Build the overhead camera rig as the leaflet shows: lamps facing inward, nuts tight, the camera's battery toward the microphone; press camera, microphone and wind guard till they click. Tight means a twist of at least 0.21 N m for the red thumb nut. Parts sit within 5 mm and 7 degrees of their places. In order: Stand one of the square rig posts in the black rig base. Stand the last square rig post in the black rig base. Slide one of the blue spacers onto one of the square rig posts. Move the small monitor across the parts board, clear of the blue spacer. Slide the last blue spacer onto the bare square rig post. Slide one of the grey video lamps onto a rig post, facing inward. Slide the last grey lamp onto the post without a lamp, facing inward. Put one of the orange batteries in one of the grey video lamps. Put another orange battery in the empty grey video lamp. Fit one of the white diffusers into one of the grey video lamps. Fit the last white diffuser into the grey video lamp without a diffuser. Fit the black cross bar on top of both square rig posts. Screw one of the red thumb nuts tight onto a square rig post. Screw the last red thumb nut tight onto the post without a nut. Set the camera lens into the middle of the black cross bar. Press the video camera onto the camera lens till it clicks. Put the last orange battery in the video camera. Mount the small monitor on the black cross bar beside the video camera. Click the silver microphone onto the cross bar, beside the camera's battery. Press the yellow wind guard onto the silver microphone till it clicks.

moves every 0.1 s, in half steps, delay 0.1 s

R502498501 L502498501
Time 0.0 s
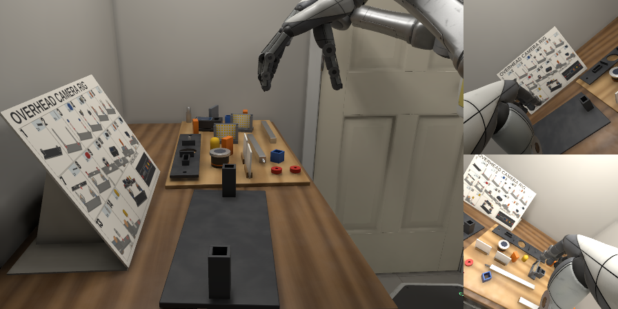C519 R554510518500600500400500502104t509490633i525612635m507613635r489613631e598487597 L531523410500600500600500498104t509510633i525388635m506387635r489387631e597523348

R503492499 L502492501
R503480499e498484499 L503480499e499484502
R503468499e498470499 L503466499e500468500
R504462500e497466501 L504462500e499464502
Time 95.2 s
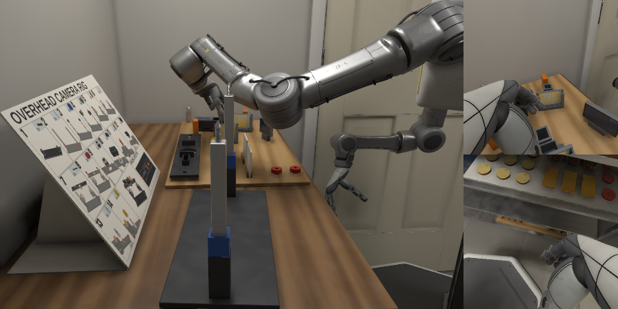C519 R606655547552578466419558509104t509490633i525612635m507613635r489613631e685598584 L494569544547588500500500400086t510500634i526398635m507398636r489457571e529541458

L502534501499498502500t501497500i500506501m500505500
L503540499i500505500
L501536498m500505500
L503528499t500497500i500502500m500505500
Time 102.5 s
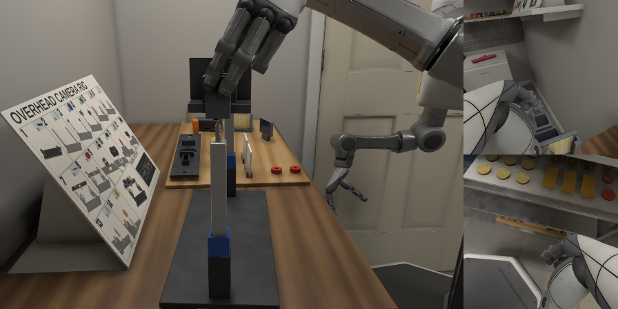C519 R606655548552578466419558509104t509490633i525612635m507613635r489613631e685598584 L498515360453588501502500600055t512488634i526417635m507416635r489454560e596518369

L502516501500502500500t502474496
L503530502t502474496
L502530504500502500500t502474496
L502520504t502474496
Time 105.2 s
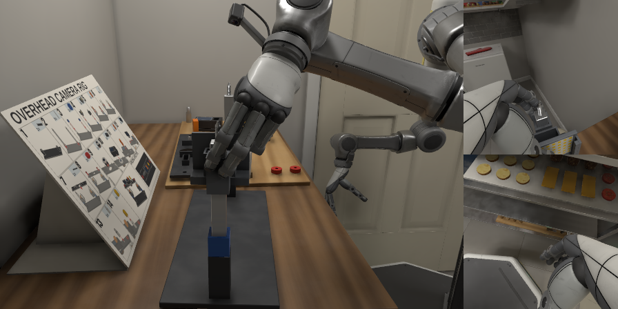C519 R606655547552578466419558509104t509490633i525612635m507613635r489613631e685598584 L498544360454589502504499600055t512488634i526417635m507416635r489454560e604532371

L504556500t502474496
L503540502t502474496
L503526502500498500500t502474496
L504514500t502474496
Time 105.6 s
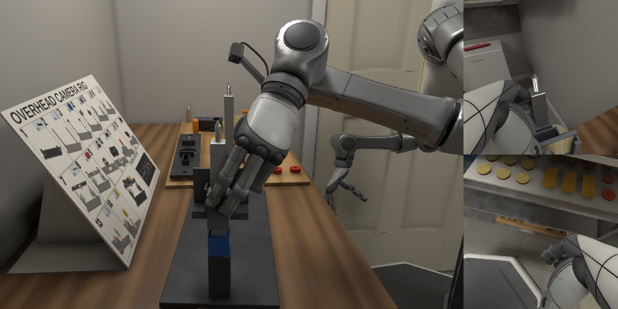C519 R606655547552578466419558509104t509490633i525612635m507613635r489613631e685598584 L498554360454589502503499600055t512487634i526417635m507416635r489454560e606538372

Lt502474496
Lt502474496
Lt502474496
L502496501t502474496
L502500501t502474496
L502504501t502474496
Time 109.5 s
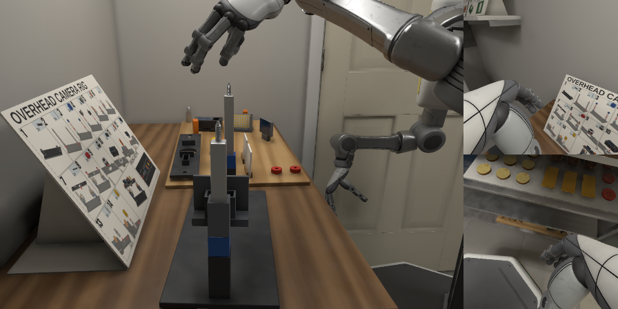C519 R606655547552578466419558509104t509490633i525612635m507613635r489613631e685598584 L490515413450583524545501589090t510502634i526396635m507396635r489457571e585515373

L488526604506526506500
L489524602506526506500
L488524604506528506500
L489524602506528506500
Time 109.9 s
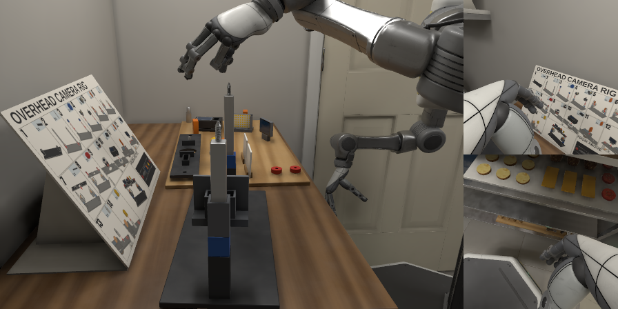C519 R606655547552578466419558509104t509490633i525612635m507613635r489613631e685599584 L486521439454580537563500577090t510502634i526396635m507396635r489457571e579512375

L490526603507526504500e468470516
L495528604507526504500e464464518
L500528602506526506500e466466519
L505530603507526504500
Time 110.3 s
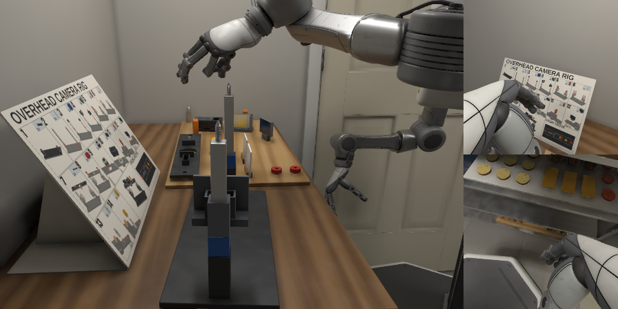C519 R606655547552578466419558509104t509490633i525612635m507613635r489613631e685598584 L485526459459578547575500566090t510502634i526396635m507396635r489457571e571504379

L512532602507526504500
L517534601507526504500
L521536598508526502500
L523536599508526502500
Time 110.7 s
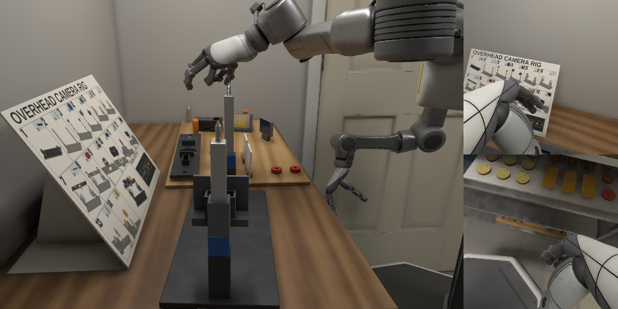C519 R606655548552578466419558509104t509490633i525612635m507613635r489613631e685598584 L487533481466575556586500551090t510502634i526396635m507396635r489457571e561500386

L526538601508526502500
L525538603508526502500
L525536603508526502500
L526536601506524501500e461580558
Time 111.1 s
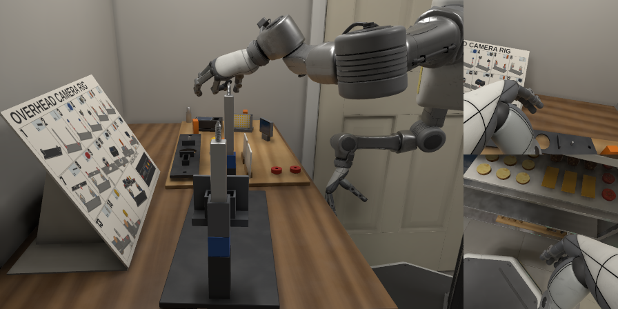C519 R606655547552578466419558509104t509490633i525612635m507613635r489613631e685598584 L492542503476572565594500535090t510502634i526396635m507396635r489457571e551520396

L528538602506524501500e465574563
L525536603508524502500e471574564
L525536600508524502500
L525538600506526501500
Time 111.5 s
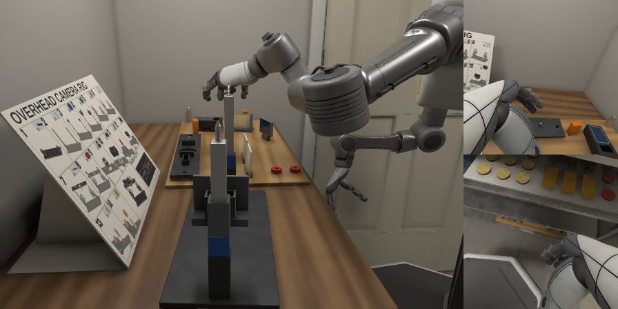C519 R606655548552578466419558509104t509490633i525612635m507613635r489613631e685598584 L497550525487569571598500518090t510502634i526396635m507396635r489457571e544536410

L526536601507526500500
L526536601507524500500e485552570
L526536601506524501500e485546573
L526536601506524501500e488542572
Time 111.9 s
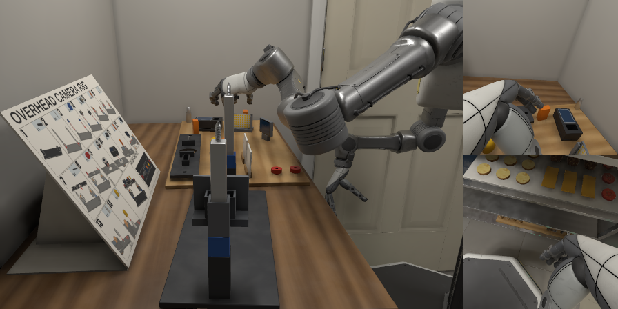C519 R606655547552578466419558509104t509490633i525612635m507613635r489613631e685598584 L502558547501566575600499500090t510502634i526396635m507396635r489457571e541547425

L524534593507522500500e491536567
L519528578507518500500e494528557
L517522561504514500500
L516516549504512500500
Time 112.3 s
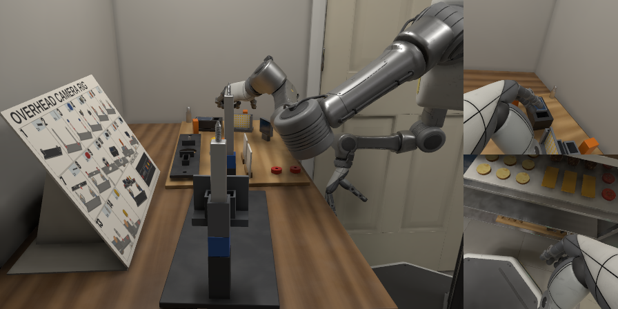C519 R606655548552578466419558509104t509490633i525612635m507613635r489613631e685598584 L506565565512563577599499485090t510502634i526396635m507396635r489457571e539552438

L511508529
L506502510
hold
hold
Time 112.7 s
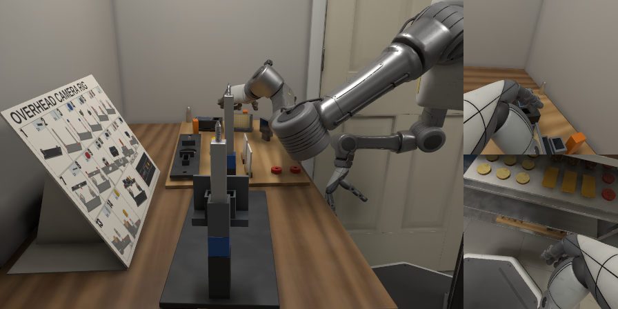C519 R606655548552578466419558509104t509490633i525612635m507613635r489613631e685598584 L508567570515562577598500481090t510502634i526396635m507396635r489457571e539554441

L503514499
L503532499
L504540500
L504538500
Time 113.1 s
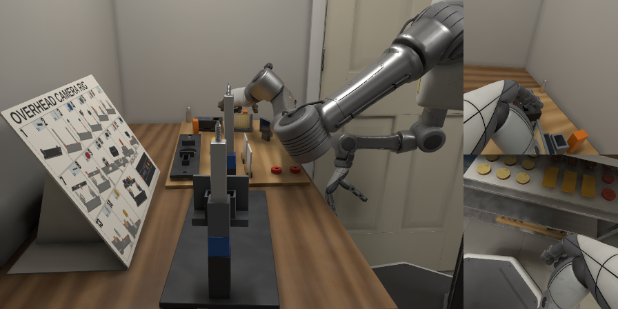C519 R606655548552578466419558509104t509490633i525612635m507613635r489613631e685598584 L508573570515562577598500481090t510502634i526396635m507396635r489457571e542558441

L504528500
L503522499
L502510501
hold
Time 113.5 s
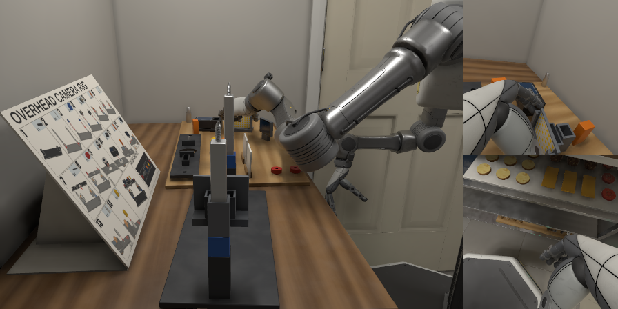C519 R606655548552578466419558509104t509490633i525612635m507613635r489613631e685598584 L508578570515562577598500481090t510502634i526396635m507396635r489457571e544561441

hold
L503498499t500499500i499502500m500502500
Lt501496500i499505500m500505500
Lt501496500i500505500m500505500
Lt501496500i500505500m500505500
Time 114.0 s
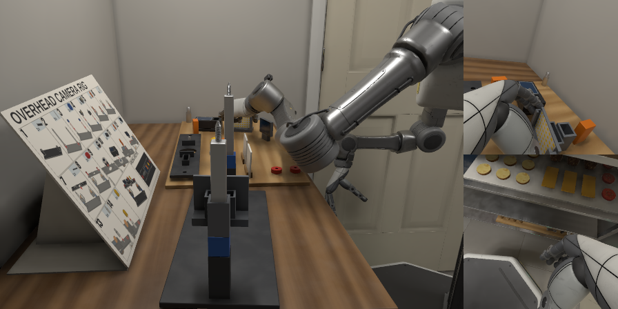C519 R606655548552578466419558509104t509490633i525612635m507613635r489613631e685598584 L508578570515562577598500481082t510499634i525401635m507400635r489457571e544561441

Lt501496500i500505500m500505500
Lt501496500i500505500m500505500
Lt500499500i500501500m500501500
Lt500490501i500504501m500504500r500500499
Lt501480500i499509500m499508499r500500497
Lt501473499i499513500m499512499
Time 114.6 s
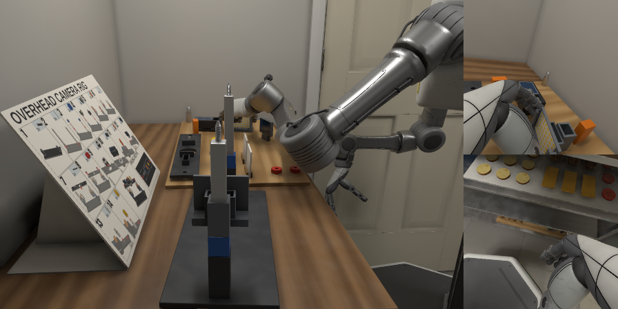C519 R606655547552578466419558509104t509490633i525612635m507613635r489613631e685598584 L508578570515562577598500481075t511495634i525404636m507404635r489457569e544561441

Lt501475499r500500497
Lt501474498i499513499m500513498r500500497
Lt501474498r500500497
Lt501474498i499513500r500499497
Lt501474498r500499497
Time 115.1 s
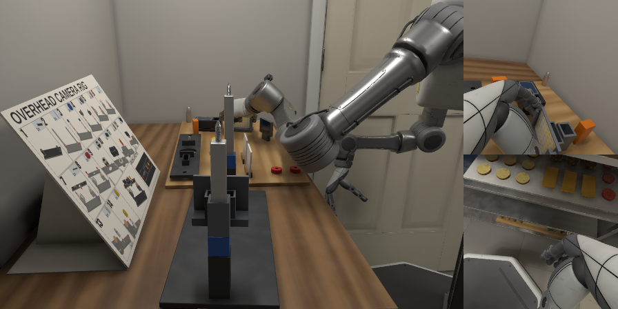C519 R606655548552578466419558509104t509490633i525612635m507613635r489613631e685598584 L508578570515562577598500481074t511495634i525405635m507405635r489456564e544561441

L503496499t501474498r500499497
L503484499t501474498r500499497e489486498
L502470501t501474498
L502450501t501474498m500512499r500499498
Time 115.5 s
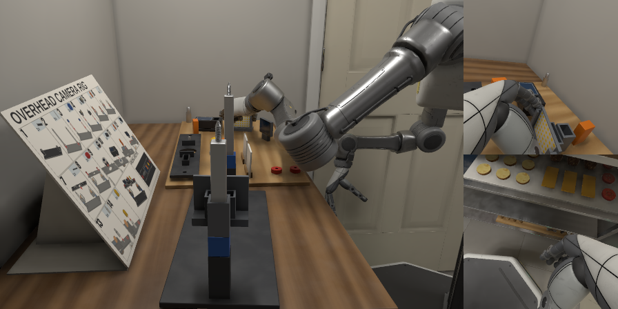C519 R606655548552578466419558509104t509490633i525612635m507613635r489613631e685598584 L508575570515561577598500481074t511495634i525405636m507405635r489455561e542559441

L501432498t500474498r500498499
L502414497t500474498
L502402492499500502500t500474498e465440496
L498400476500498504500t500474498e470436480
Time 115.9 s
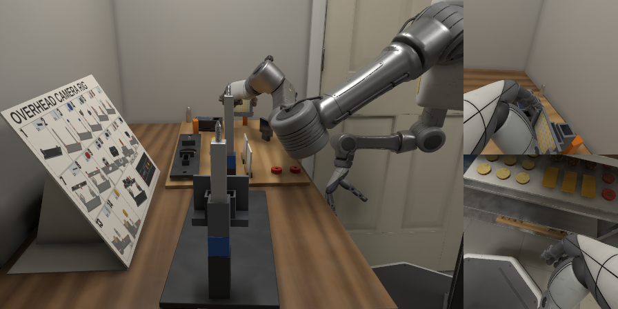C519 R606655548552578466419558509104t509490633i525612635m507613635r489613631e685598584 L508558569515562577598500481074t511495634i525405636m507404635r489453560e536549440

L496408456501496505500t500474498e480440463
L495422437501494505500t500474498
L494432423500494507500t500474498
L493444413501492510500t500474498
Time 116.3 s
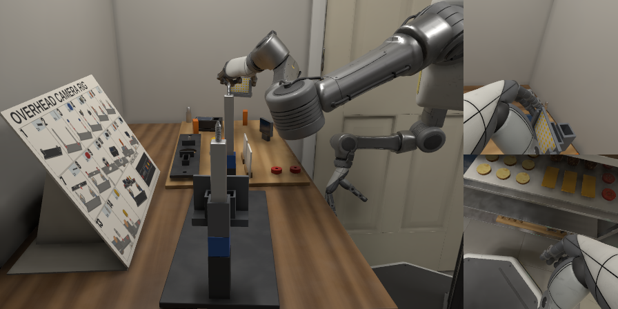C519 R606655547552578466419558509104t509490633i525612635m507613635r489613631e685598584 L506541556508562578599505486074t511495634i525405636m507404635r489453560e535537428

L491454409501492510500t500474498
L491458409501492510500t500474498e532450414
L491456409501490510500t500474498e536442415
L490456406501490510500t500474498
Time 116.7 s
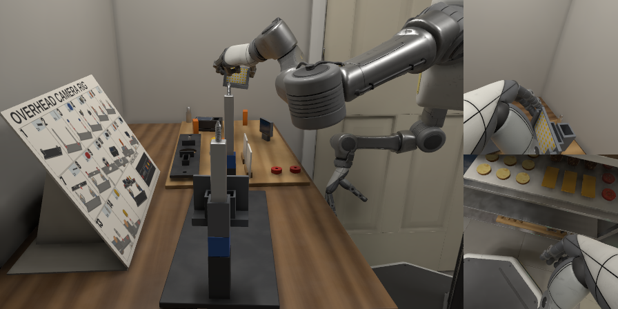C519 R606655547552578466419558509104t509490633i525612635m507613635r489613631e685598584 L503531536498561579599512493074t511495634i525405636m507404635r489453560e542527410

L490458406499490509500t500474498
L490458406499490509500t500474498
L492458407499492509500t500474498
L492462407500494507500t500474498
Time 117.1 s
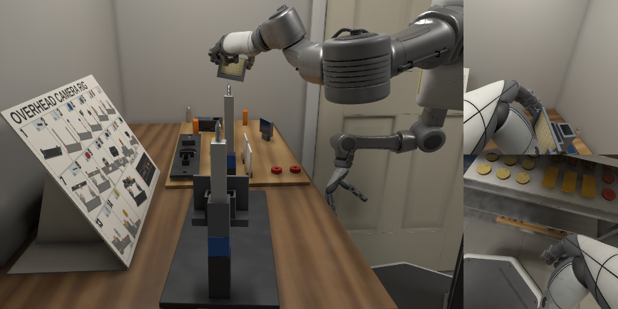C519 R606655547552578466419558509104t509490633i525612635m507613635r489613631e685598584 L500522515488561578598519500074t511495634i525405636m507404635r489453560e555511391

Re496500502 L494468408500494504500t500474498e576458438
L495472406t500474498e576500445
L496476400501496498500t500474498e579514449
L496478396500498496500t500474498
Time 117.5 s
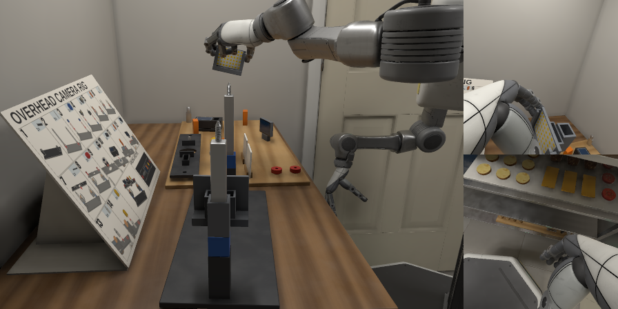C519 R606655548552578466419558509104t509490633i525612635m507613635r489613631e685598584 L499516495486561578598520502074t511495634i525405636m507404635r489453560e572507379

L497482394500500496500t500474498
L499484395500500493500t499474498i500513500
L499486395501500491500t499474498e574496469
L497486394501502491500t499474498e565498476
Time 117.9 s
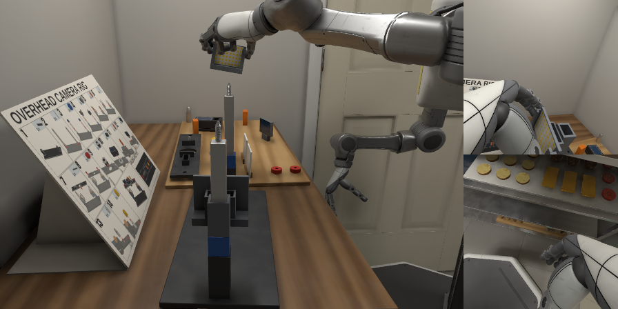C519 R606655547552578466419558509104t509490633i525612635m507613635r489613631e685598584 L499513472490561579599514502074t511495634i526405636m507404635r489453560e590506370

L497486394499502490500t499474498e555498481
L499486395499500490500t499474498
L500484393499500490500t499474498
L500486393499502490500t499474498
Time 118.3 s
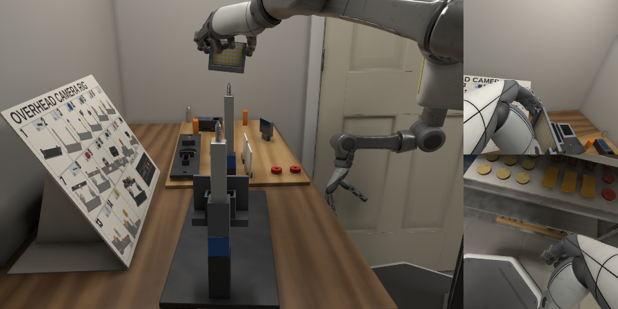C519 R606655547552578466419558509104t509490633i525612635m507613635r489613631e685598584 L498510447496561579600506500074t511495634i526405636m508404635r489453560e600508367

L502488394501504491500t499474498
L500492405500502493500t500474498
L501498419499500495500t500474498
L500510444499500495500t500474498e508504498
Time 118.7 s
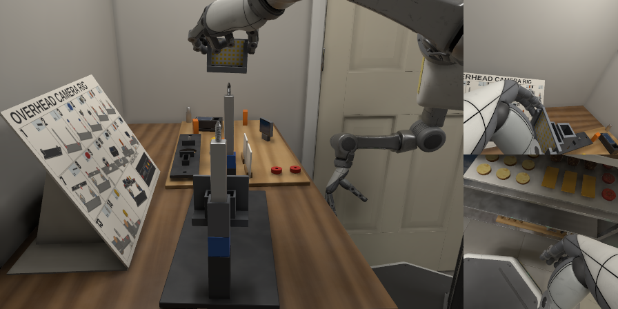C519 R606655547552578466419558509104t509490633i525612635m507613635r489613631e685598584 L498509430500561579600501498074t511495634i526405636m508404635r489453560e603512367

L502522469t500474498e508502498
L503516488t500474498e504508500
L503504495500500500500t500474498e499506502
Lt500474498e500498500
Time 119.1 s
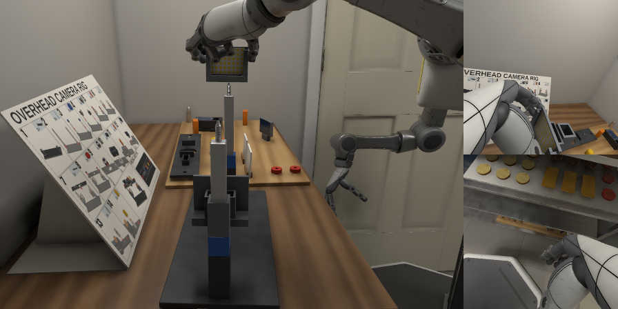C519 R606655547552578466419558509104t509490633i525612635m507613635r489613631e685598584 L498513426502561579600500498074t511495634i526405636m508404635r489453560e604513367

Lt500474498
Lt500474498
L503498502t500474498
L504514500503500499500t500474498
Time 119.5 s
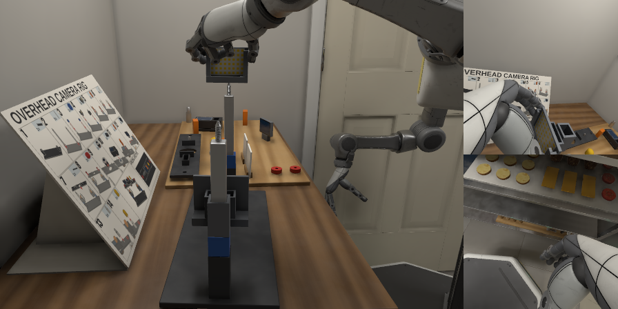C519 R606655547552578466419558509104t509490633i525612635m507613635r489613631e685598584 L498513426502561579600500498074t511495634i526405636m508404635r489453560e604513367

L504532500505500499500t500474498
L504532500505498499500t500474498
L504522500504498500500t500474498
L504512500t500474498i498513499
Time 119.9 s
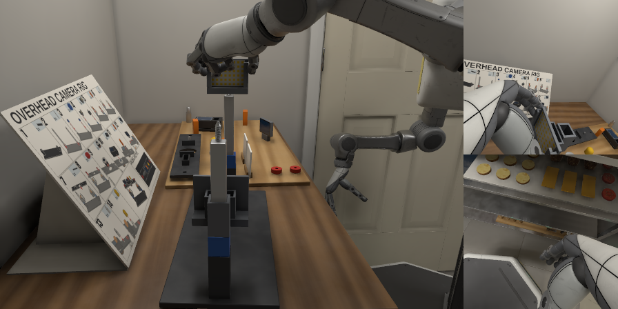C519 R606655547552578466419558509104t509490633i525612635m507613635r489613631e685598584 L499519426502559581600499499074t511495634i526405636m508404635r489453560e606517367

Lt500474498
Lt500474498
Lt500474498i499513500
Lt500474498
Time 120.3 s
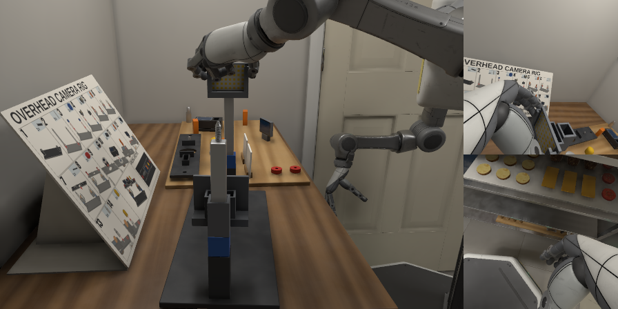C519 R606655547552578466419558509104t509490633i525612635m507613635r489613631e685598584 L499520426502558581600499499074t511495634i525405635m507404635r489453560e606518367

Lt500474498
L502500501501502498500t500474498
L502504501t500474498
L504506500500500500500t500474498
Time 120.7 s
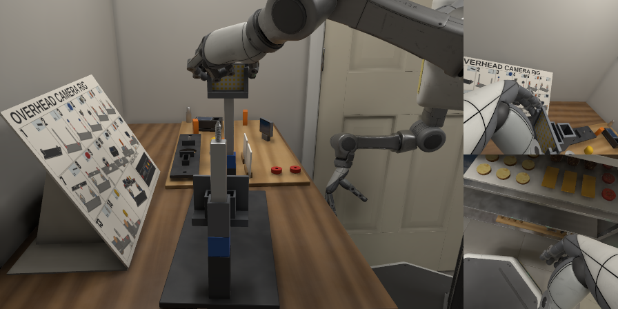C519 R606655547552578466419558509104t509490633i525612635m507613635r489613631e685598584 L498521426503558581600498498074t511495634i526405635m507404635r489453560e606518367

L504508500t500474498
L504508500t500474498
Lt500474498
Lt500474498
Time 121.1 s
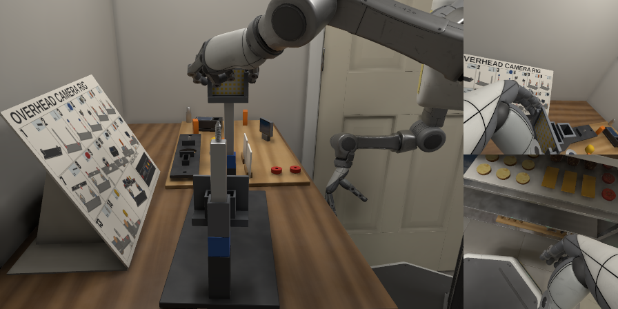C519 R606655547552578466419558509104t509490633i525612635m507613635r489613631e685598584 L499523426502558581600498498074t511495634i526405635m507404635r489453560e606519367

Lt500474498
Lt500474498
L504500500t501474499
L502512501t501474499
L502528501t501474499
L503546499t501474498
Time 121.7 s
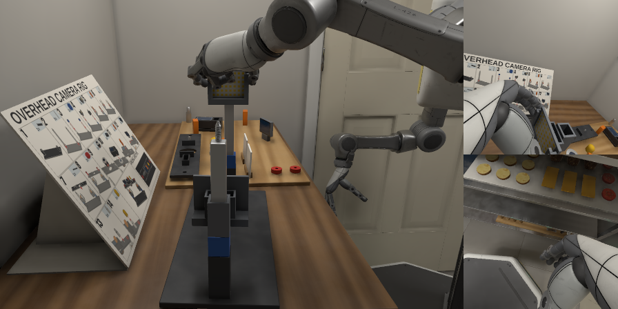C519 R606655547552578466419558509104t509490633i525612635m507613635r489613631e685598584 L498526426502558581600498498074t511495634i526405635m507404635r489453560e607520367

L504560500t501474498
L503570502t501474498
L504576500t501474498
L503570499499500502500t501474498
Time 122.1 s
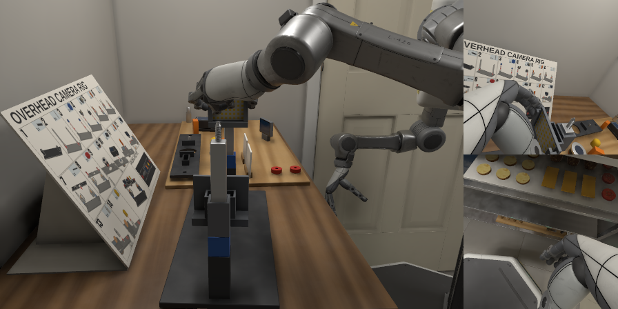C519 R606655547552578466419558509104t509490633i525612635m507613635r489613631e685598584 L499539426503558581600498498074t511495634i526405635m507404635r489453560e609528369

L502556501t501474498
L502542501t501474498
L504528500500500500500t501474498
L504512500t501474498
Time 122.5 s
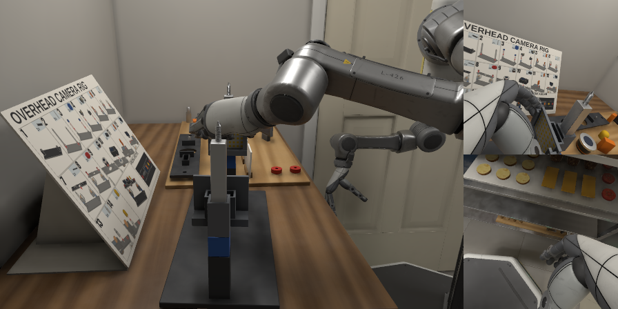C519 R606655547552578466419558509104t509490633i525612635m507613635r489613631e685598584 L498552426502558581600499498074t511495634i526405635m507404635r489453560e610533370

Lt501474498
Lt501474498
Lt501474498
L502498501t501474498
L502502501t501474498
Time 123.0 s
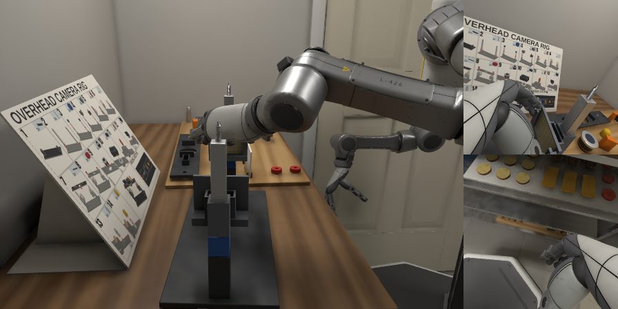C519 R606655547552578466419558509104t509490633i525612635m507613635r489613631e685598584 L499553426502558581600499498074t511495634i526405635m507404635r489453560e610533370

L504506500t501474498
L504508500t501474498
L503510502t501474498
L502496501t501474498
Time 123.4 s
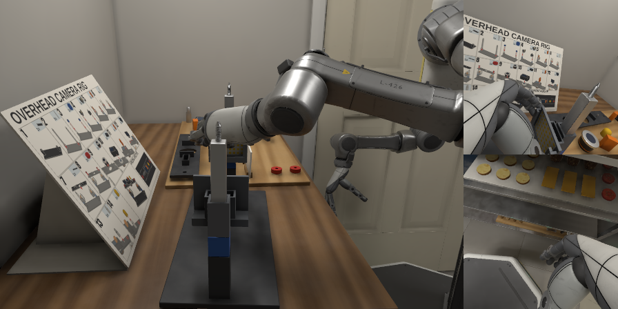C519 R606655547552578466419558509104t509490633i525612635m507613635r489613631e685598584 L499554426502558581600499498074t511495634i526405635m508404635r489453560e610534370

Lt501474498
Lt501474498
Lt501474499
Lt501474499
Lt501474498
